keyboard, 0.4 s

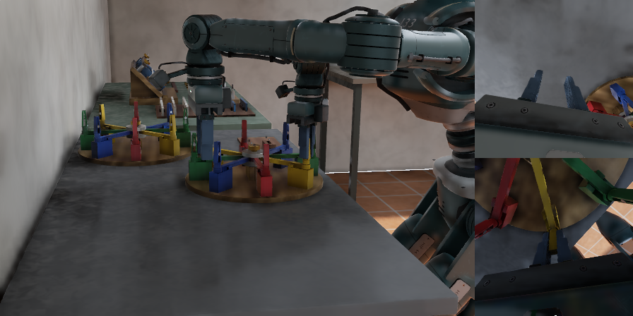R 160 330 1372, -1 100 0, 59 0 81, 12. L -58 256 1078, -1 100 0, -19 0 98, 40. Base. Camera 427, 0 24 97, 100 0 0

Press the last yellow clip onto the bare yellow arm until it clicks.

R> f7 x12
